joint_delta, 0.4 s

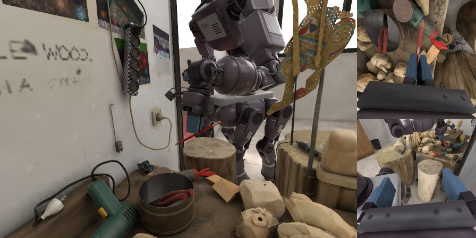R joints -11 34 -15 132 -72 51 -108, 298 -114 275, 16 99 -7, 98 -15 10, 94. L joints 32 30 21 95 21 -84 110, 631 504 165, 27 14 -95, -84 -44 -30, 6. Torso joints 91. Camera 868 974 342, -36 -89 -26, -92 39 -6

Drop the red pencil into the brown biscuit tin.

L601568462312444581434494
